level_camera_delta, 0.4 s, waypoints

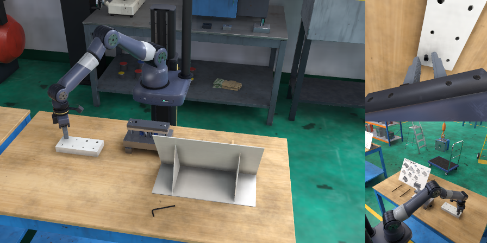R -525 1095 1495, 0 100 0, 35 0 -94, 25. Base. Camera 1969, 1 56 83, 100 -2 0

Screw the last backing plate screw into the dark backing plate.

R500502500500500500475
